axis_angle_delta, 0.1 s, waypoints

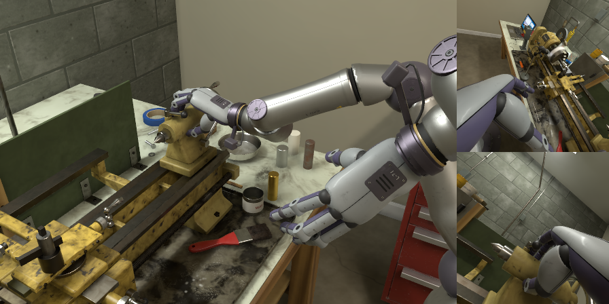R 695 -349 1112, 75 -12 -65, 64 -10 76, 44, tips 11 17 136, 25 77 138, 5 78 138, -14 78 133. L 310 -11 1249, 62 -51 -60, -33 -86 39, 106, tips 17 12 136, 28 -115 137, 5 -116 138, -18 -116 134. Camera 230 488 1623, 32 -78 -53, -93 -37 -1

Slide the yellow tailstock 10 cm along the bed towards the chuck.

right position: 1.1 5.9 -0.4; rotation: -0.23 -0.17 0.96 1.0; gripper: 3.0; thumb: 0.7 2.9 -0.6; index: -0.1 -1.6 -0.4; middle: 0.0 -0.8 -0.3; ring: 0.0 -0.3 -0.1
left position: 0.0 0.1 0.0; rotation: -0.93 0.25 -0.28 0.1
